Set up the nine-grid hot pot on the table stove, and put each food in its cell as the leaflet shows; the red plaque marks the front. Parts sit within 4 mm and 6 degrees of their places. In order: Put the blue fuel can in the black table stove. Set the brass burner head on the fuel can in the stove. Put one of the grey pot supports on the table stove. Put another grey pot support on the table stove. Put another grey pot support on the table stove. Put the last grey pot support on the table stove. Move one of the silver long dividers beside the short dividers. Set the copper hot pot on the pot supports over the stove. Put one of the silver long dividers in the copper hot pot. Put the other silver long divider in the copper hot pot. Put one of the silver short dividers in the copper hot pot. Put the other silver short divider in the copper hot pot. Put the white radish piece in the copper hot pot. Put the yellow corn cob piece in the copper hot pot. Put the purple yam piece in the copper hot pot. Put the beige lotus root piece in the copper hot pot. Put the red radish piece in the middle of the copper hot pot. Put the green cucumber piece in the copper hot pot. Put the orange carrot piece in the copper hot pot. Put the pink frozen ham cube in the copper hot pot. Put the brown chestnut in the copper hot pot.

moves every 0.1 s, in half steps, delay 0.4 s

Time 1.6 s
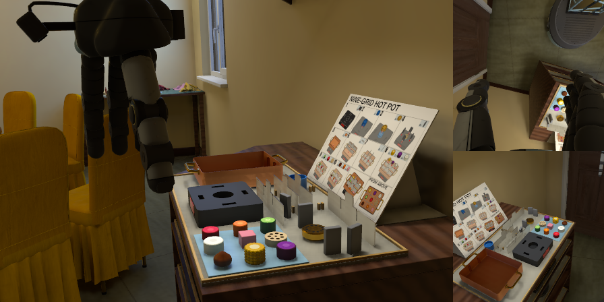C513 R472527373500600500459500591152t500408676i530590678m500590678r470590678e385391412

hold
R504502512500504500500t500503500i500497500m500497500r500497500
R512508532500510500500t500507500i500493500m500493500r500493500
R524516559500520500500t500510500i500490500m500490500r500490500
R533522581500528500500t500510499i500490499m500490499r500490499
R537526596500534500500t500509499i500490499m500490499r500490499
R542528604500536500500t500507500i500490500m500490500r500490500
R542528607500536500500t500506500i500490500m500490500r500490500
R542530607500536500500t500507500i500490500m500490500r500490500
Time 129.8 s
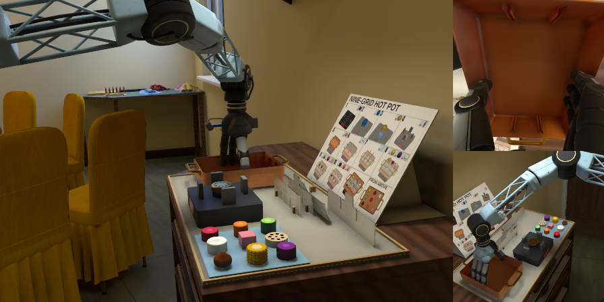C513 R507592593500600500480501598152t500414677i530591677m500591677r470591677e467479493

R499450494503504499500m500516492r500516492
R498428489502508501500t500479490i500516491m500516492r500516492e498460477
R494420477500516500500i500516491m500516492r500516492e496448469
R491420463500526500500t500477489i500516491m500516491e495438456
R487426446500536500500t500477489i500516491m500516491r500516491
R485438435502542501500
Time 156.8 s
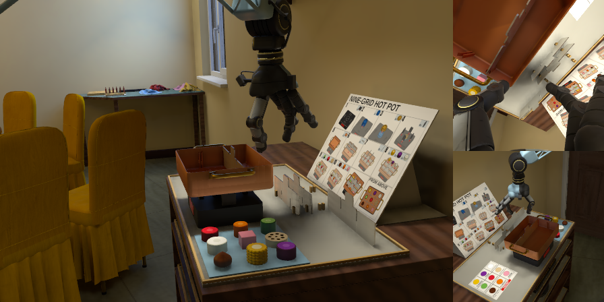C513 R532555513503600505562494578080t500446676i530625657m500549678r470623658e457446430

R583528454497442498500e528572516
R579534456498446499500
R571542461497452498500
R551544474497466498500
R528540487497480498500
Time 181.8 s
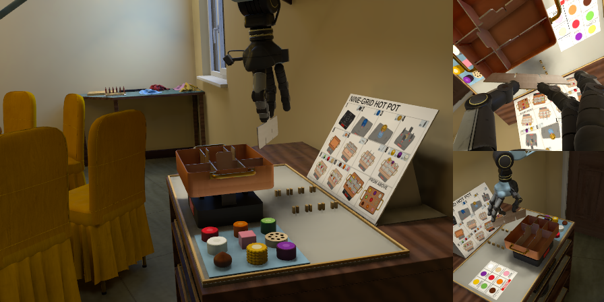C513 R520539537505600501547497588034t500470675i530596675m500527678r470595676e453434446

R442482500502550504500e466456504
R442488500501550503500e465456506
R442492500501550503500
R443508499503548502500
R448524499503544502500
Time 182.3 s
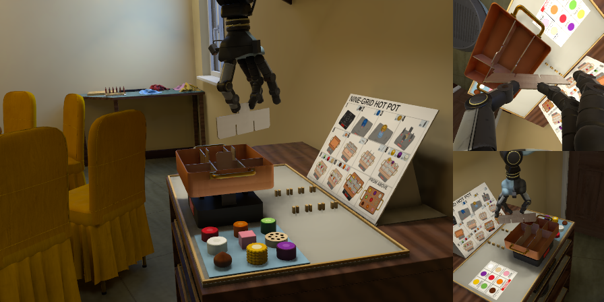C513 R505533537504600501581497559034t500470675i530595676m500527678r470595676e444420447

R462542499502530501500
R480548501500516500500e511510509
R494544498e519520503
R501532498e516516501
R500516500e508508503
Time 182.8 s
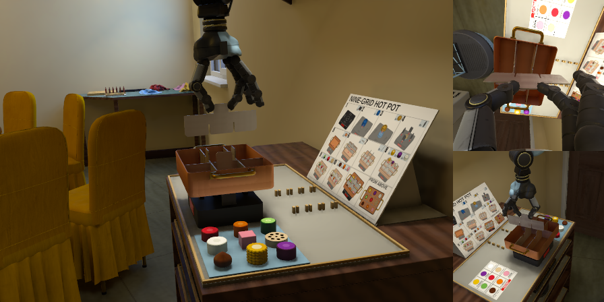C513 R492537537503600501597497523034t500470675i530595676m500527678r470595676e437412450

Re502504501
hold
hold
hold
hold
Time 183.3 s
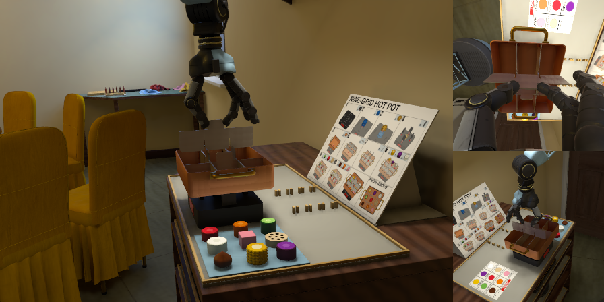C513 R491545537503600501598497521034t500470675i530595676m500527678r470595676e440415451

R500506500
R500516500497500501500
R501522503
R501522503
R500530500
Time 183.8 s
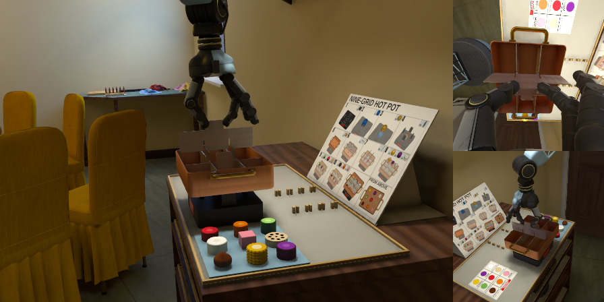C513 R492545537503600501598497521034t500470675i530595676m500527678r470595676e440415451

R499538497
R500542500
R499538502
R498534499
R498526499e512514500
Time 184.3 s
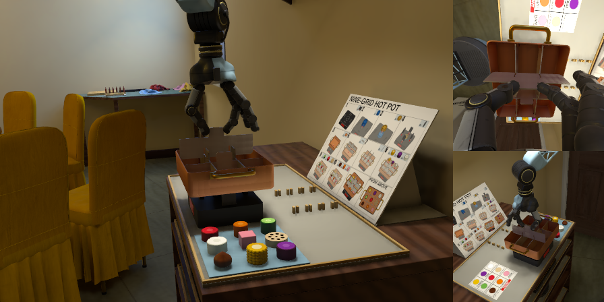C513 R492552537503600500598497521034t500470675i530595676m500527678r470595676e443418454

R500514500
R500504500
hold
hold
Rt500507498m500488497
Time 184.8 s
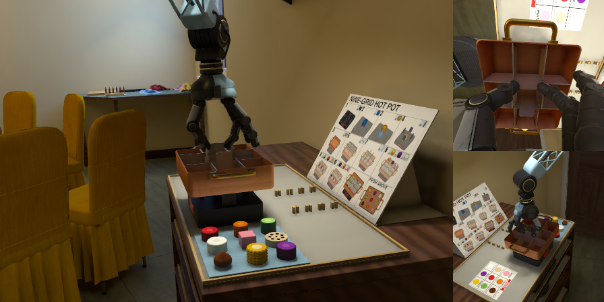C513 R491561537503600500598497521034t500470675i530595676m500527678r470595676e446422455

Rt500501500m500499500
Rt500499500m500501500
hold
R500500500t500499500m500500499
Rm500500499
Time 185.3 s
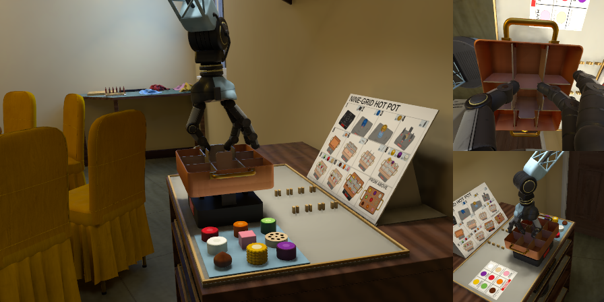C513 R492561537503600500598497521036t500469676i530595676m500528678r470595676e446422456

Rt500495500i500502499m500505500r500502499
Rt500493500i500515492m500507500r500515492
Rt500495500i500520489m500505500r500520489
Ri500520488r500519488
Ri500515489r500515489
Ri500509492r500510492
Ri500505496r500507494
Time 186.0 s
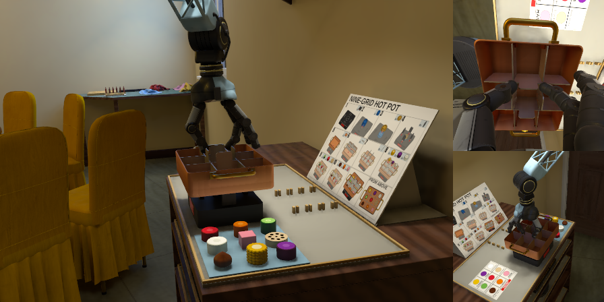C513 R492561537503600500598497521049t500463676i530608670m500535678r470608670e446422456

R500498500i500503497
R500486500
R500472500i500505496
R498462499i500505496
R498464499
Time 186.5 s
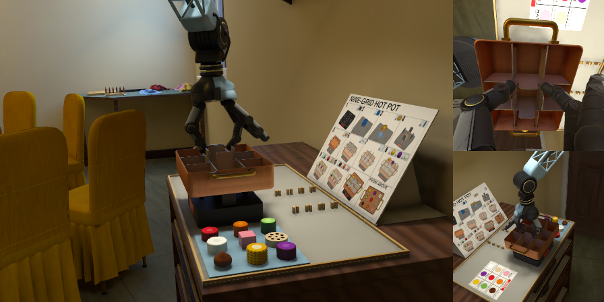C513 R492561537503600500598497521050t500462676i530620661m500536678r470624658e446422456

R501478498i500503497
Ri500502498
R500500500
hold
Rt500489500i500496504m500511500r500496504
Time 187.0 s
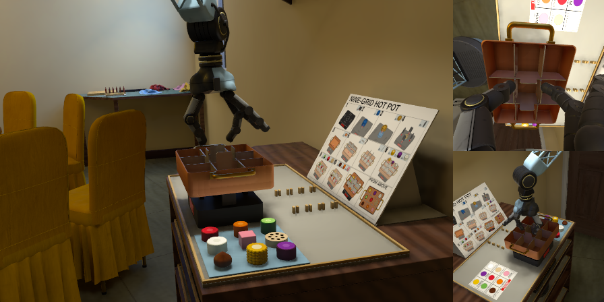C513 R492554537503600500598497521050t500462676i530623659m500536678r470624657e443418454

Rt500478500i500491507m500514501r500487510
Rt500489502i500493506m500514501
Rt500487501i500495503m500511500r500487509
Rt500483499i500498502r500486508
Rt500480498i500499501r500486508
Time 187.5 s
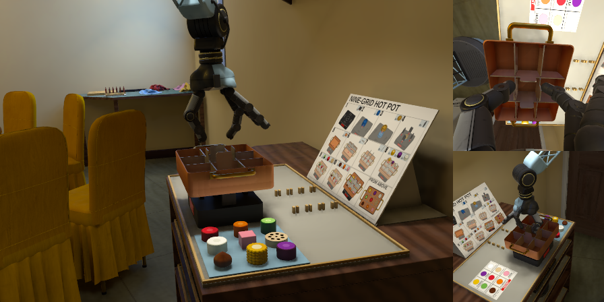C513 R492553537503600500598497521061t500457676i530622659m500541678r470623659e443418454

Rt500483498m500501500r500486507
Rt500488499i500500499r500486507
Rt500491499i500500499r500485506
Rt500492499i500500499r500485505
Rt500492499r500485505
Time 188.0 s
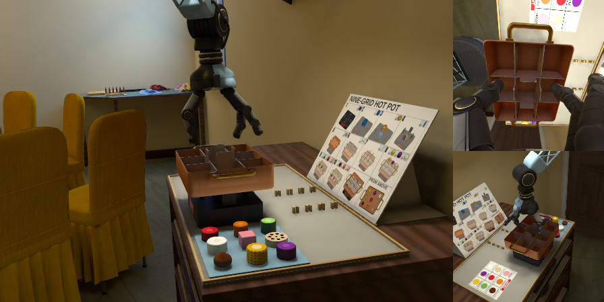C513 R492553537503600500598497521099t500432676i530616664m500554678r470600674e443418454

Rt500493499r500485504
Rt500494499r500485503
R500498500t500494499i500500501r500485503
R498482499t500494499r500485502
R499464494t500493498r500485501e487486484
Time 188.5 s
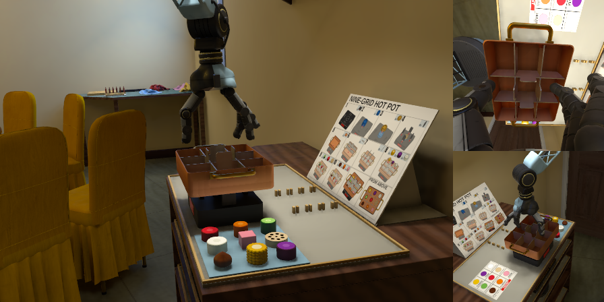C513 R492553537503600500598497521113t500419675i530615664m500554678r470577683e443418454

R494452470501500503500t500493498r500485501
R486452441498498506500t500493498r500485500
R481468413499496509500r500485499
R477488401498496511500t500496499r500485499e471484428
R477508394498496511500t500496499r500485498e478494428
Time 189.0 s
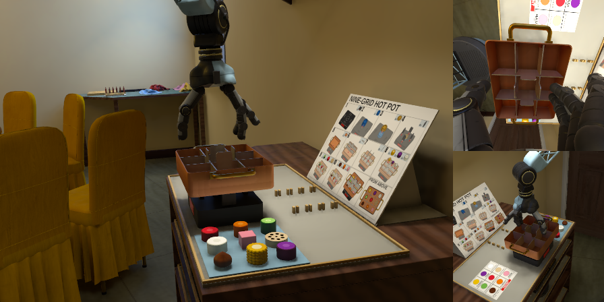C513 R491548535502600500598498521122t500409673i530615665m500554678r470552686e440416451

R477516394497496512500t500496499r500485498e480500432
R475520395497494512500t500496498r500485497e481502437
R476520398497494512500t500495498r500485496e480504439
R477520396498496511500r500486496e479504441
R475520395496496509500t500496499r500486495e478504442
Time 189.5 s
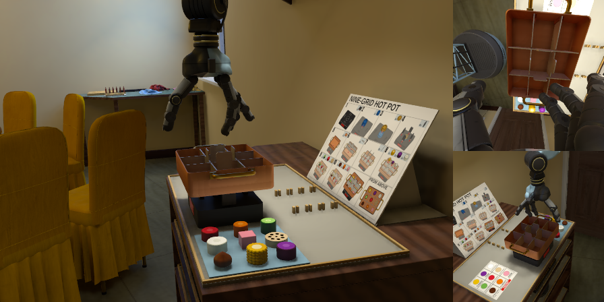C513 R485545510495600499597506525130t500401671i530615665m500554678r470528684e432411434

R475522395495496511500t500496498r500486495
R476524398495496511500t500496498r500487494
R478534402496496509500t500495497r500487494e487514451
R478544406496496509500r500487493e493522452
R481562416496496509500t500496498r500488493e509534458
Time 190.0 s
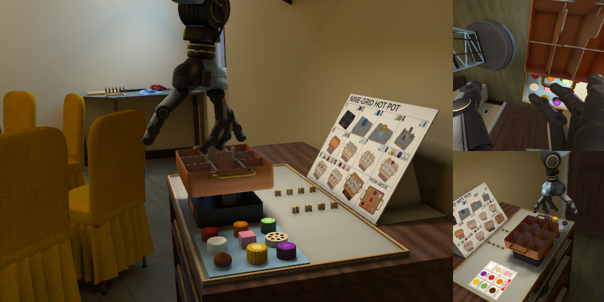C513 R479550483486599496595515529136t500395668i530615665m500554678r470506678e427412419

R483576431497496508500t500497498r500490493e522542467
R489588452t500496498r500493494e534548477
R494590470498498503500t500496497r500496495e541552489
R497576486t500496497r500497496e538546496
R499554497r500497496e529532500
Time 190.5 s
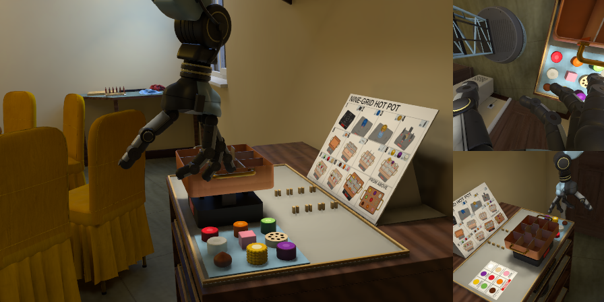C513 R474561462478597493592523531142t500389665i530615665m500554678r470488669e427419407

R499528502t500498498r500497496e515514503
Rt500498499r500498496e505504503
R500500500r500498496
Rr500498496
Rr500498496
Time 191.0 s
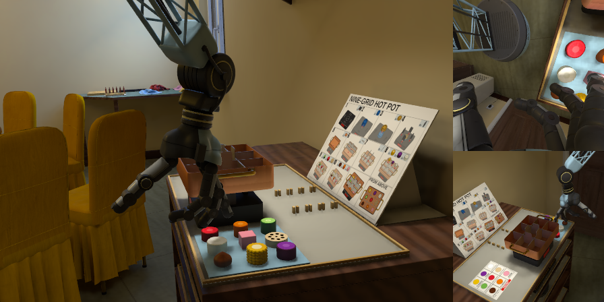C513 R472580457476597492591525532147t500384662i530615665m500554678r470481660e435429405

Rr500498496
Rr500498496
Rr500499496
Rr500499496
Rr500499496
Rr500499496
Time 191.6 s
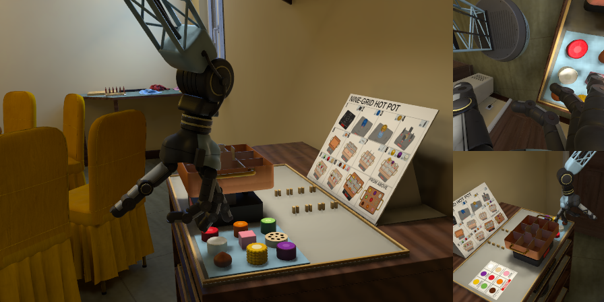C513 R472581456476597492591525532148t500383661i530615665m500554678r470477652e435429405

Rr500499496
Rr500499496
Rr500499496
Rr500499496
Rr500499496
Rr500499496
Rr500499496
Rr500500496
Rr500500496
Rr500500496
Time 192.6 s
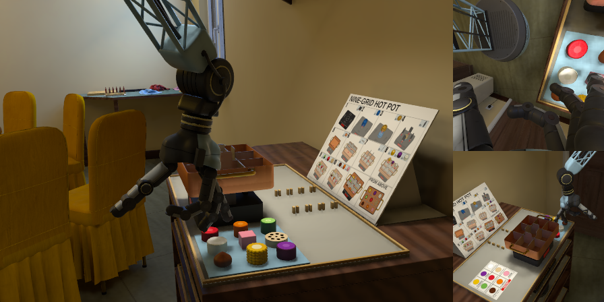C513 R472580456476597492591525532148t500383661i530615665m500554678r470473638e435429405

R500502500r500500496
R501520498r500500496
R503540499r500500496
R503544499r500500496
R500534500r500500496e518524498
R500522500r500500496e511516498
R500516500r500500496e507512497
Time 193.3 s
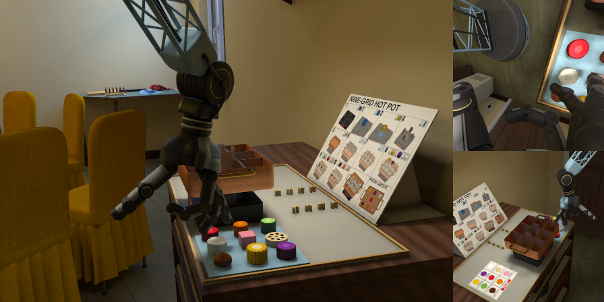C513 R473586456476597492591525532148t500383661i530615665m500554678r470473630e437431406

Rr500501496
R500502500r500501496
Rr500501496
Rr500501497
hold
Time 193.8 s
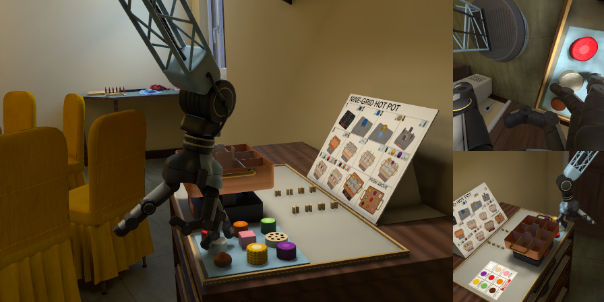C513 R473590456476597492591525532148t500383661i530615665m500554678r470474624e440436405

Rr500500499
Ri500491506m500504500
Ri500490507
Ri500491506
Ri500491505m500505500
Ri500491505m500508500
Rm500511499
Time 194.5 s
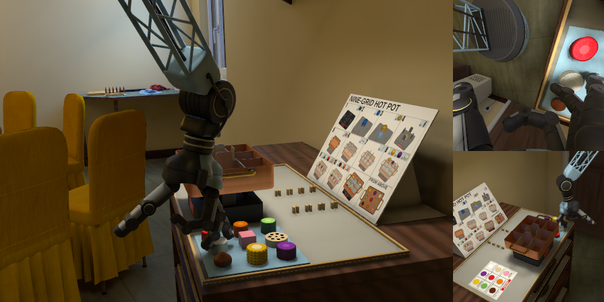C513 R473590456476597492591525532149t500383661i530610668m500556678r470475619e440436405

Rm500514499
Rm500515499
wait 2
R500482500
R500460500
R500432500e465456499
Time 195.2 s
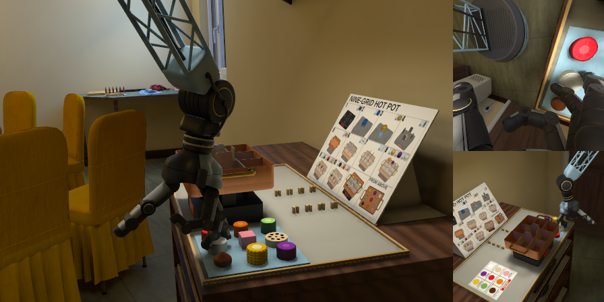C513 R473590456477597492591525532150t500383661i530609669m500556678r470475619e440435405

R501412503e454446496
R504398508500498500500e451440501
R511396517500496500500e456444509
R522402531500494500500e471456519
R534410546499490502500e487470527
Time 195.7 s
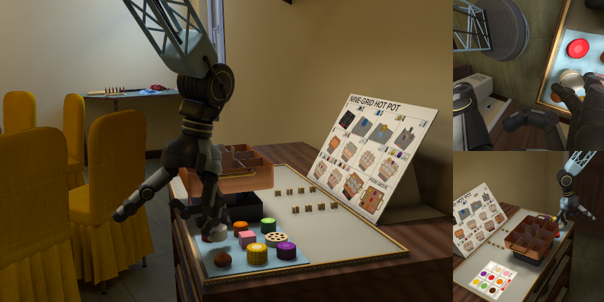C513 R473575457477597492591525532151t500383661i530610668m500558679r470475619e433427405

R545426563499486502500e510488535
R553444576502484501500
R559464584502482501500
R563476587500480500500e556528553
R563488589500480500500e560536554
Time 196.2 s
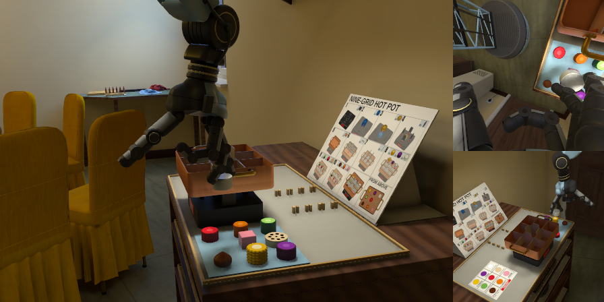C513 R479554465478597490589525539151t500383661i530610668m500558679r470475619e427417411

R562496588500480500500e559540556
R553514576500484500500e556542553
R541530561499486497500e548542543
R524538533
R508536513
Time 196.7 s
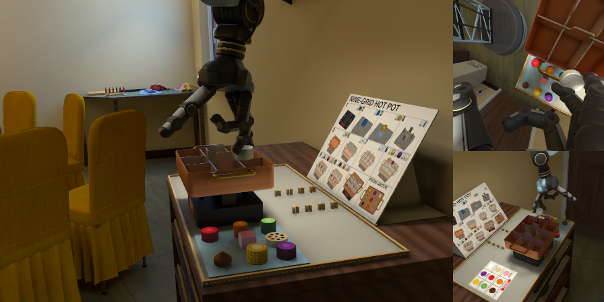C513 R496548489479597486580525555151t500383661i530610668m500558679r470475619e440424424

R500522500
hold
hold
hold
hold
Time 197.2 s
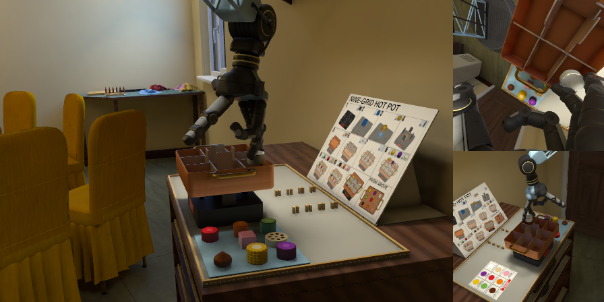C513 R501556495480597485578525558151t500383661i530610668m500558679r470475619e448432431

R501516498502494501500
R502532494502488501500
R501546496
R501548498e519528500
R499544502e517526499
R500534500e512520500
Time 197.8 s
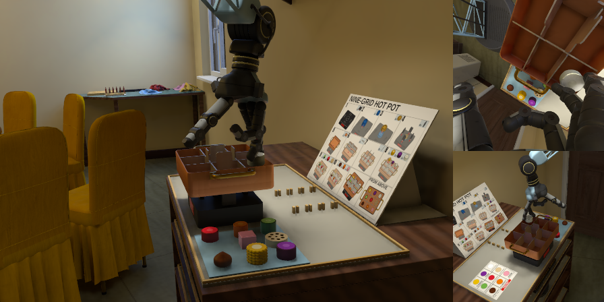C513 R501559495481597485575525561151t500383661i530610668m500558679r470475619e449433430

R498518499e506510502
Re502502501
hold
hold
Ri500504497m500496500
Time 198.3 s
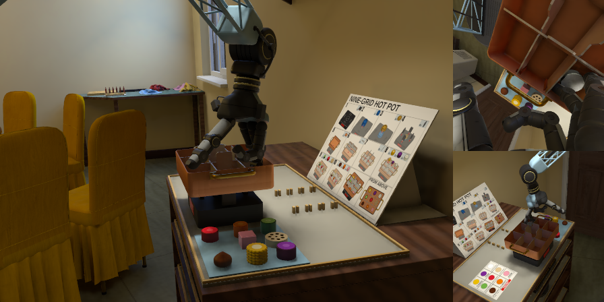C513 R501568495481597484574525562151t500383661i530610668m500558679r470475619e453439430

Ri500508495m500493499
Ri500509493
R500500500i500504497m500493499
Ri500499501m500493499
Ri500497502
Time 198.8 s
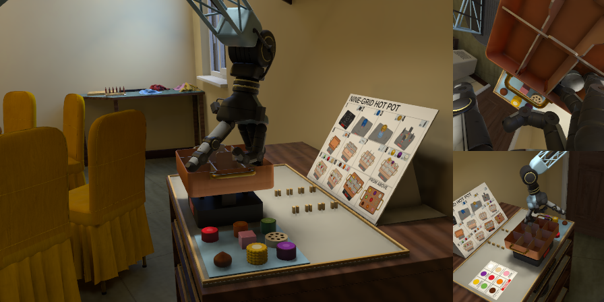C513 R501568495481597485574524562149t500383661i530614666m500556678r470475619e453438430

Ri500495503m500494500
Ri500497502m500496501
Ri500501500m500498502
Ri500502499m500499502
Rm500500501
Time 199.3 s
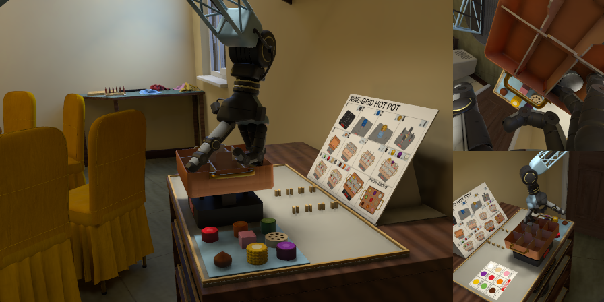C513 R501568495481597485574525562146t500383661i530612667m500553677r470475619e453438430

Ri500504497m500501500
Ri500505496m500501499
Rm500501498
R500494500i500502498m500502498
R500480500i500498501m500501499
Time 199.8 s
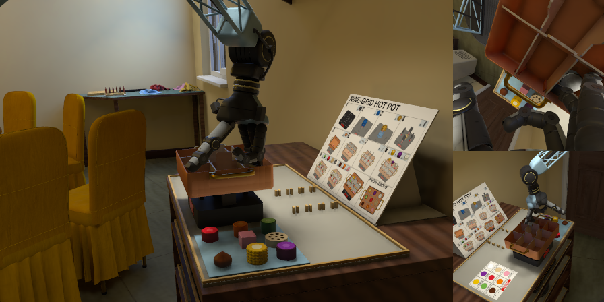C513 R501568495481597485574524562148t500383661i530613667m500555679r470475619e453438430

R500462500i500497502m500499500
R500444500e481472497
R499436490i500499500e476468489
R498440463i500501499e467466474
R495456432e463468459
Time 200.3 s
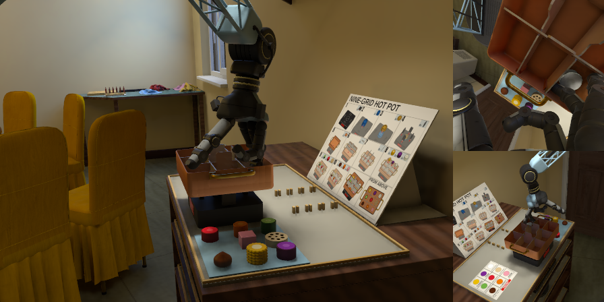C513 R501563495481597485574524562149t500383661i530613666m500556677r470475619e451436430

R493480405e461476443
R492498392e464486438
R493512387e464492438
R493518387e466498442
R491524389e470502444
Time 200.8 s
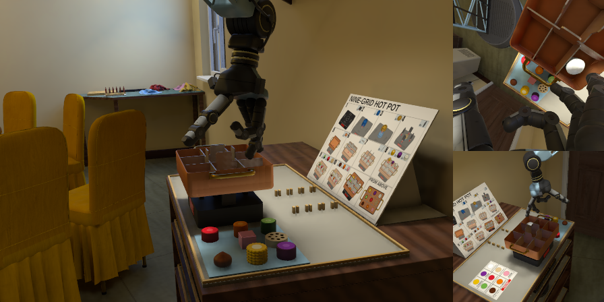C513 R500552483481597485575524562149t500383661i530614665m500555678r470475619e443428422

R492532392e476508446
R492548399497500501500e484518451
R493564412e495530456
R495578435e508540467
R495582456e518544476
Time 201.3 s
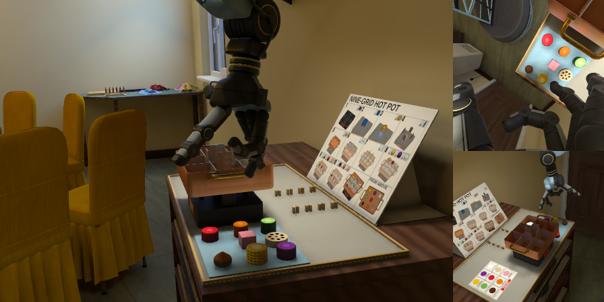C513 R498559451481597485574525562148t500383661i530614665m500555678r470475619e434427406

R499572480
R500550493
R500524500
hold
hold
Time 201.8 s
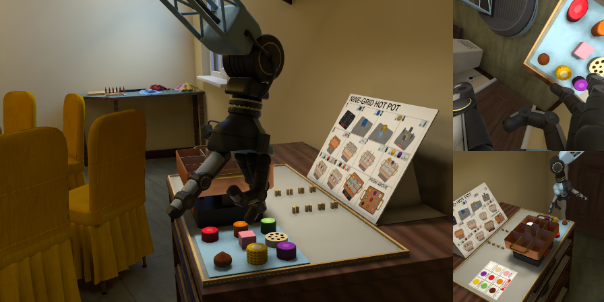C513 R497576438480597484574525562148t500383661i530614665m500555678r470475619e436437398

hold
hold
Ri500498502m500502501
hold
Ri500498501
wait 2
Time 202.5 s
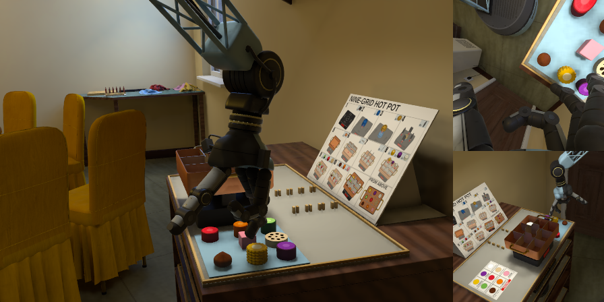C513 R497579438481597484574525562150t500383661i530613666m500556678r470475619e438438399

hold
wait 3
R498522499500502500500
R498542499
R500546500e516532494
R500534500e512526493
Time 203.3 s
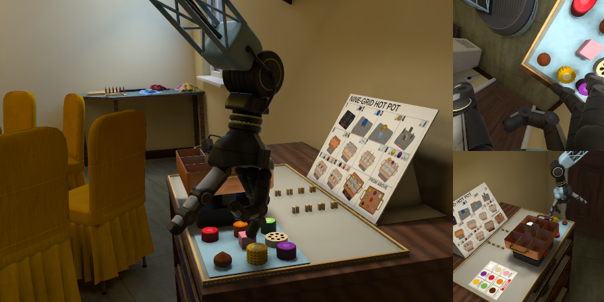C513 R497579438481597484574525562151t500383661i530612667m500557678r470475619e438438399

R498522499e507516497
R500514500
R502508501
R500502500
hold
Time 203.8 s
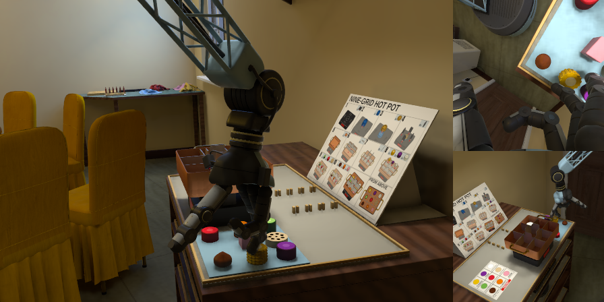C513 R497588438480597484575525561151t500383661i530612667m500557678r470475619e441444398

hold
Ri500493505m500504500
Ri500488507
Ri500486508
Ri500486508m500507499
Ri500486507m500511498
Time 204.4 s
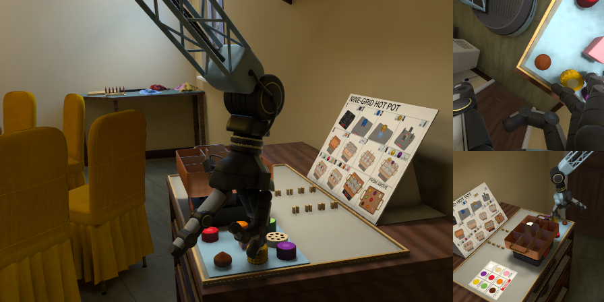C513 R497589438481597484575525561151t500383661i530611667m500557679r470475619e441445398

Ri500486507
Ri500486507m500515499
Ri500486507
hold
hold
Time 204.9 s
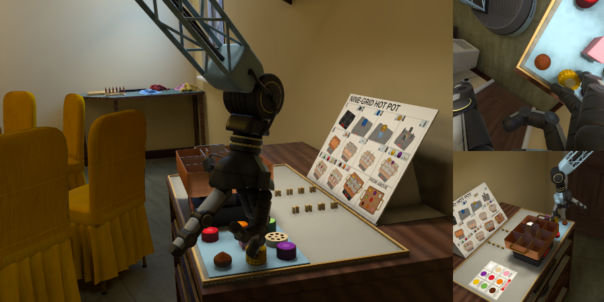C513 R497589438481597484575525561149t500383661i530603672m500556678r470475619e441445398

R500482500
R500460500
R499428504e475458502
R501408510500498500500e468448505
R505398522500492500500e468444512
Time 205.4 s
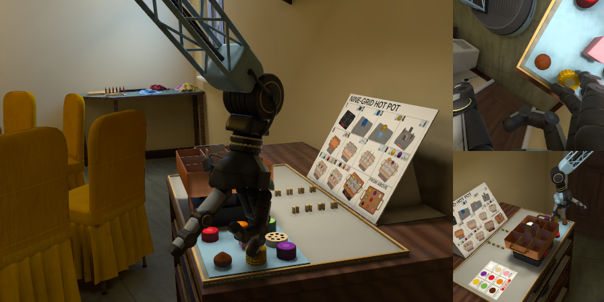C513 R497588438481597484575525561150t500383661i530603672m500557678r470475619e440444398

R507398536500486500500e476446522
R511408560501480503500e488456533
R514422576501474503500e501468542
R516442592499468502500e517484547
R518456600500464500500
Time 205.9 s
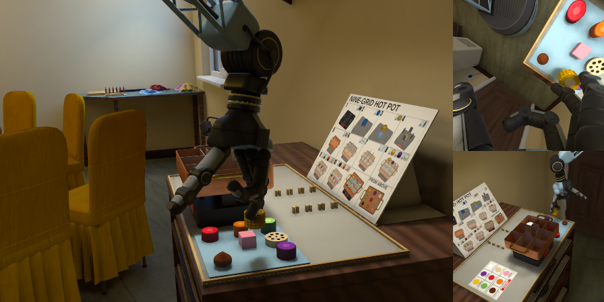C513 R498565442482597483572525565151t500383661i530603672m500557678r470475619e433431401

R519470606500464500500
R520478609500464500500e536508557
R520480611500462500500e538512556
R520478609500462500500e536512557
R520478609500462500500e534510561
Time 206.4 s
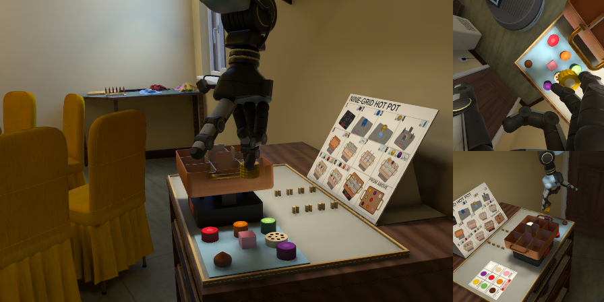C513 R502551465487597479551525582150t500383661i530603672m500557678r470475619e437426413

R520478609500462500500e531512561
R520480609501462498500e530514563
R520478609501462498500e529516562
R519480610501462498500e529518565
R518486607500462500500e527520568
